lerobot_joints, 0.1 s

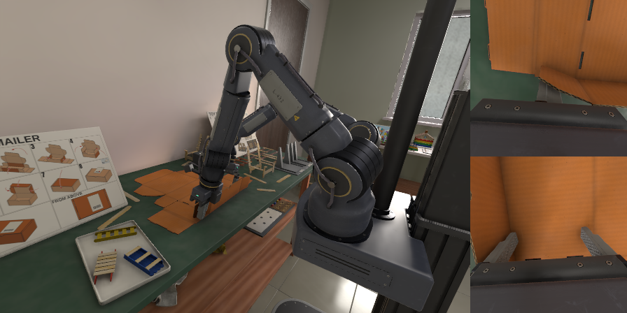R joints 8 67 24 81 -38 42 -59, 539 -41 17, -1 31 -95, 100 4 0, 110. L joints -14 50 -18 113 -48 10 50, 461 183 24, 21 1 -98, 4 -100 0, 0. Torso joints 538. Base. Camera 31 728 461, 48 -82 -30, -85 -53 9
{"right_j1.pos": 8.2, "right_j2.pos": 66.9, "right_j3.pos": 24.4, "right_j4.pos": 80.7, "right_j5.pos": -38.3, "right_j6.pos": 41.8, "right_j7.pos": -59.5, "right_grip.pos": 100, "left_j1.pos": -13.6, "left_j2.pos": 49.8, "left_j3.pos": -17.6, "left_j4.pos": 113.1, "left_j5.pos": -47.6, "left_j6.pos": 10.0, "left_j7.pos": 49.9, "left_grip.pos": 0, "t1.pos": 538.0, "forward.pos": 0.0, "left.pos": 0.0, "turn_left.pos": 0.0}

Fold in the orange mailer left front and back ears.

{"right_j1.pos": 8.2, "right_j2.pos": 67.8, "right_j3.pos": 24.0, "right_j4.pos": 80.6, "right_j5.pos": -38.6, "right_j6.pos": 41.3, "right_j7.pos": -59.6, "right_grip.pos": 100, "left_j1.pos": -7.3, "left_j2.pos": 49.6, "left_j3.pos": -9.8, "left_j4.pos": 108.2, "left_j5.pos": -45.3, "left_j6.pos": 18.3, "left_j7.pos": 45.0, "left_grip.pos": 0, "t1.pos": 537.2, "forward.pos": 0.0, "left.pos": 0.1, "turn_left.pos": 0.0}
